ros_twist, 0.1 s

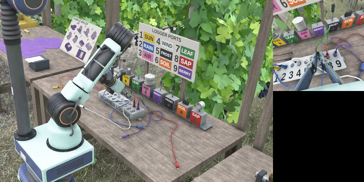R 556 226 97, 71 -1 -71, 0 -100 0, 11. Base. Camera -454 -942 922, 60 66 -45, 75 -65 5

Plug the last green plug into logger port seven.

twist: {linear: {x: -0.014, y: 0.001, z: -0.004}, angular: {x: 0.00, y: 0.00, z: 0.00}}
gripper: {position: 0.000}
cmd_vel: {linear: {x: 0.000, y: 0.000}, angular: {z: 0.00}}
